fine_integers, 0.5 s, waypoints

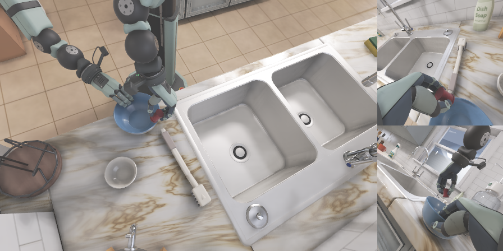R 480 140 958, -3 57 -82, 42 75 51, 0, tips 12 33 104, 17 45 105, 3 44 106, -10 44 102. L 529 261 1020, 38 -25 -89, 18 -92 34, 17, tips 13 -24 104, 18 -55 105, 4 -53 106, -10 -51 102. Camera 748 376 1528, -40 -3 -92, -31 95 10
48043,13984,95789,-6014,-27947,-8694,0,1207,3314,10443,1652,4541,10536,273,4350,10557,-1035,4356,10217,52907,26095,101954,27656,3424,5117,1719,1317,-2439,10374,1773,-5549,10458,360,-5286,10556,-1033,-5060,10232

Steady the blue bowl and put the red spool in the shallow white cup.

48033,13943,95758,-6014,-27949,-8692,0,1211,4891,9773,1646,3338,10033,376,3818,10288,-997,4173,10087,60637,24439,102087,30337,-90,3952,188,1313,-3433,10098,1755,-5062,10341,377,-4752,10360,-1032,-4959,10226
